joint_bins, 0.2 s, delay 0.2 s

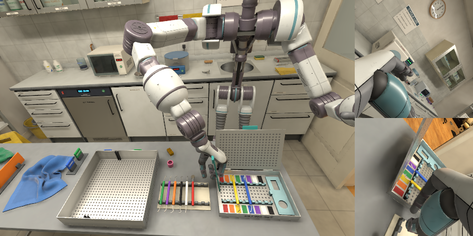R joints 107 38 -128 93 -68 29 119, 706 -141 76, 29 -16 -94, -5 98 -19, 3, tips 21 41 153, 24 75 155, 9 54 93. L joints 34 29 0 101 85 -43 43, 760 230 410, 23 -97 1, -97 -23 -12, 119, tips 21 14 152, 30 -130 154, 6 -130 154. Torso joints 561. Base. Camera 1140 -125 703, -77 -22 -60, -22 97 -8

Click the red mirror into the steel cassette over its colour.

118 131 136 119 134 128 110 6 128 128 128 128 128 128 128 128 128 128 128 128 128 128 128 128 255 128 128 128 128 128 128 128 128 128 128 128 128 128
